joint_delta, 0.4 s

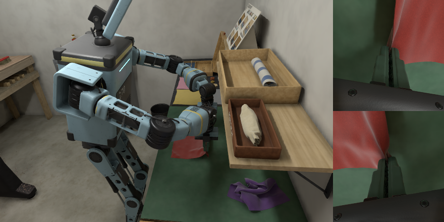R joints 79 18 -91 76 72 -78 -28, 490 -85 64, 0 0 -100, 100 -3 0, 3. L joints 78 28 -88 79 71 -78 -40, 502 159 65, 0 0 -100, -100 6 0, 3. Torso joints 505. Base. Camera 463 -976 833, -15 84 -52, 99 13 -8

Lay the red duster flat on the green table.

R496486502464501508478498 L496484502464500507480497 B500500500
